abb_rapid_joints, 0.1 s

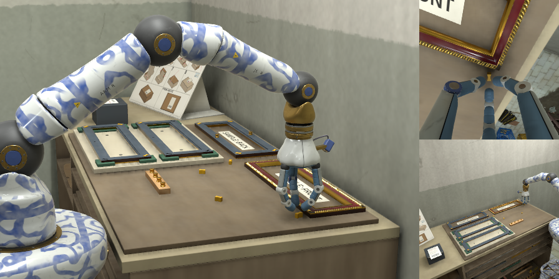R joints 1 49 5 68 -4 63 105, 644 21 46, 0 0 -100, -17 -98 0, 16, tips 0 -16 146, 14 8 147, -14 8 147. Torso joints 517. Base. Camera 47 -1295 554, 28 93 -25, 96 -29 0
MoveAbsJ [0.5,49.1,4.9,67.7,-4.4,63.2,104.7], vmax, fine, tool0;
g_MoveTo 16.2;
Set_thumb [0.0,-16.1,146.3];
Set_index [14.1,7.9,146.6];
Set_middle [-13.9,8.1,146.5];
Set_torso [517.4];
Set_base [0.0,0.0,0.0];

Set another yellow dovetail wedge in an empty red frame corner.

MoveAbsJ [0.7,49.7,5.0,67.5,-4.0,63.0,104.9], vmax, fine, tool0;
Set_thumb [0.0,-15.9,146.3];
Set_index [14.3,8.2,146.8];
Set_middle [-14.0,8.3,146.2];
